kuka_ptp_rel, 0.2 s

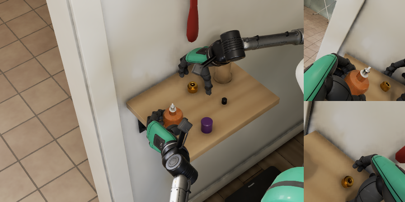R joints 63 48 -59 116 35 -90 68, 520 -182 47, 2 1 -100, 97 -22 2, 84, tips 15 -2 125, 24 96 125, 6 96 126, -10 40 66, -21 39 60. L joints 49 47 -70 115 -2 -28 135, 503 -40 39, 19 -90 -40, -98 -20 -2, 44, tips 15 -14 124, 21 -72 125, 4 -74 126, -12 -74 122, -27 -89 109. Torso joints 228. Camera -20 659 1083, 43 -51 -74, -80 -59 -6

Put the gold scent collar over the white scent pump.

R: GRIP(83.9)
L: GRIP(29.8)
